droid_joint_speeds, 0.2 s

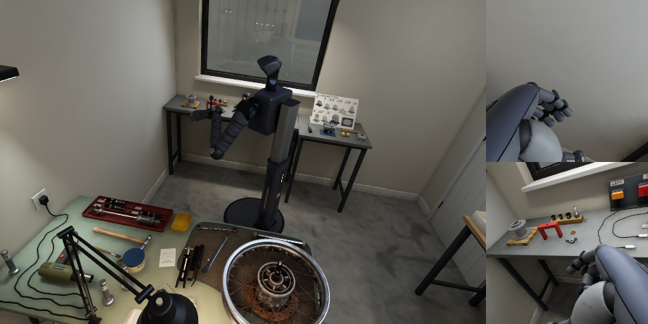R joints 0 32 -25 141 -18 -83 116, 477 -202 287, 71 41 -57, 50 -87 0, 49, tips 15 3 124, 15 91 125, 6 44 74, -10 40 66, -21 39 59. L joints 13 28 -24 136 -10 -88 110, 525 200 327, 71 -41 -57, -50 -86 0, 49, tips 15 -15 124, 21 -79 126, 4 -79 125, -13 -79 122, -27 -81 109. Torso joints 784. Base. Camera -810 1530 1157, 46 -70 -54, -79 -60 11

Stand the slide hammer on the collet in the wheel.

[0.02, -0.01, 0.00, -0.02, 0.00, 0.00, 0.00, 0.49, 0.000, 0.000, 0.000, 0.000, 0.000, 0.000, 0.000, 0.000, 0.000, 0.000, 0.000, 0.000, 0.000, 0.000, 0.000, 0.01, 0.00, 0.01, -0.02, 0.02, 0.01, 0.00, 0.49, 0.000, 0.000, 0.000, 0.000, 0.000, 0.000, 0.000, 0.000, 0.000, 0.000, 0.000, 0.000, 0.000, 0.000, 0.000, 0.000, 0.142, 0.005, 0.39]
